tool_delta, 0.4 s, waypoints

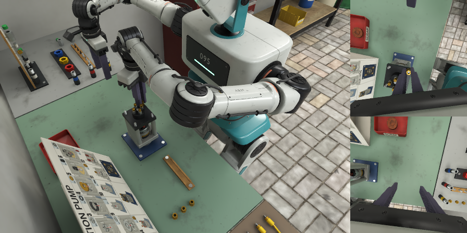R -307 623 785, 0 100 0, -60 0 80, 77. L -135 632 615, -1 100 1, 54 0 84, 14. Base. Camera 815, -1 76 65, 100 1 0

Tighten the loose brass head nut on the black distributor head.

R500499500500500500500 L497498500500499611487 B500500500
